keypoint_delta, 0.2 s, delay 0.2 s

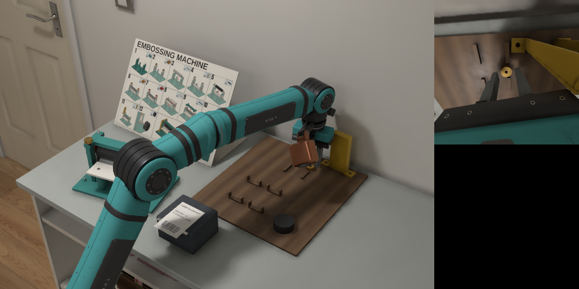R 244 1076 1419, 0 100 0, 88 0 -47, 33. Base. Camera 1117, -2 58 81, 100 3 0

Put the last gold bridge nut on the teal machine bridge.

R499517500501500500501500501 B500500500
